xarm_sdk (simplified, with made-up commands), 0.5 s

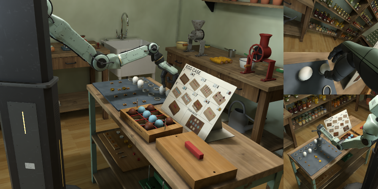R 418 -657 94, 0 0 -100, -16 -99 0, 45, tips 19 24 148, 31 89 150, 8 88 150, -14 49 79. Base. Camera -1223 -587 674, 93 6 -37, 8 -100 4
arm.set_servo_cartesian([417.8, -657.3, 93.8, 179.8, -0.1, -9.0])
arm.set_gripper_position(334)
arm.move_thumb(19.0, 24.1, 148.3)
arm.move_index(30.9, 88.5, 149.8)
arm.move_middle(7.6, 88.3, 149.9)
arm.move_ring(-13.6, 48.7, 79.4)
base.move(0.0, 0.0, 0.0)

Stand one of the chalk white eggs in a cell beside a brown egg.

arm.set_servo_cartesian([415.0, -656.5, 61.8, 179.8, 0.0, -9.0])
arm.set_gripper_position(278)
arm.move_thumb(19.5, 30.0, 148.1)
arm.move_index(30.9, 85.1, 149.8)
arm.move_middle(8.1, 84.1, 149.4)
arm.move_ring(-13.6, 48.7, 78.8)
base.move(0.2, 0.1, 0.0)
